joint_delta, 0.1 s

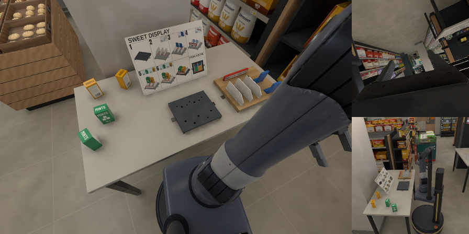R joints 57 18 108 -58 82 -45, 61 -351 1073, -81 -29 -50, 27 -96 12, 90. Torso joints 494. Base. Head -9 58. Camera 7 142 1505, 52 -8 -85, -16 -99 0

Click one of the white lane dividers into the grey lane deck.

R479509472594476480460 B500500500 E499499
